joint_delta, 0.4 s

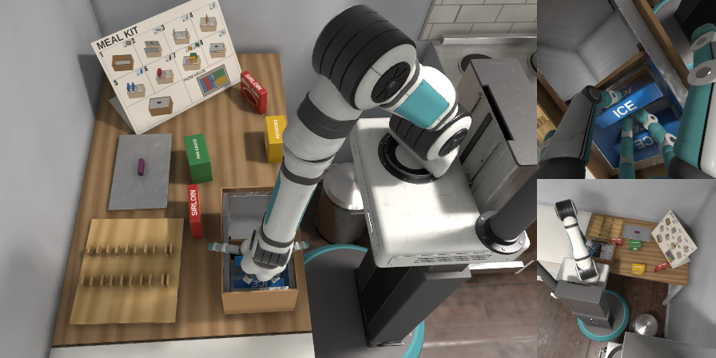R joints -31 36 133 -46 23 -14, 384 112 112, 7 -28 -96, 1 96 -28, 28, tips 0 -26 147, 111 -36 130, 11 16 146, -11 17 147, -111 -36 129. Torso joints 892. Base. Camera 420 544 1112, -6 -56 -83, -100 6 3

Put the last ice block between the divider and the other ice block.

R492502496494517512511t500500500i501499500m507509500r497504500l500501500 B500500500
